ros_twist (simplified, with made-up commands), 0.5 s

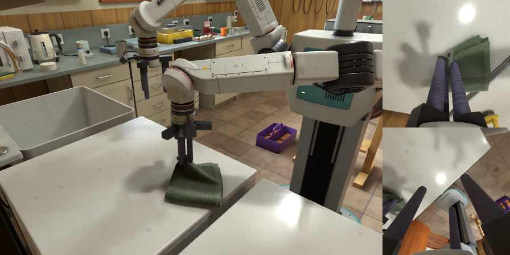R 559 -450 174, 0 0 -100, 0 -100 0, 81. L 659 -186 50, 0 0 -100, -61 79 0, 15. Camera 1100 282 488, -63 -63 -46, -70 72 -2

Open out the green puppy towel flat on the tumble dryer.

right_twist: {linear: {x: 0.000, y: 0.001, z: 0.000}, angular: {x: 0.00, y: 0.00, z: 0.00}}
right_gripper: {position: 0.081}
left_twist: {linear: {x: -0.016, y: -0.089, z: -0.041}, angular: {x: -0.10, y: -0.06, z: 0.07}}
left_gripper: {position: 0.055}
